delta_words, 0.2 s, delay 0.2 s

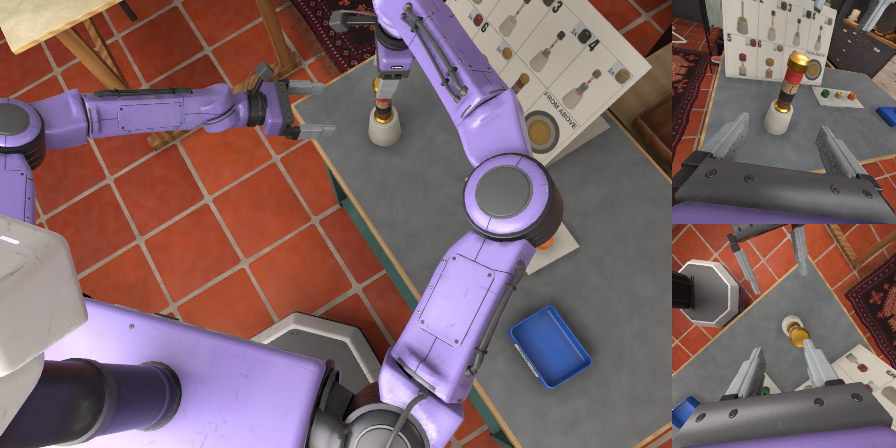R -2 795 507, -17 99 3, -4 -4 100, 54. L -127 914 516, 89 43 17, 23 -10 -97, 94. Base. Camera 1070, -10 95 29, 99 11 0

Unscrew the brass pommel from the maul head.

R left 5 down 24 away 30 tipnear 1 ccw 3 tipright 10 L right 53 down 67 near 1 tipaway 4 ccw 5 tipleft 4 B500500500
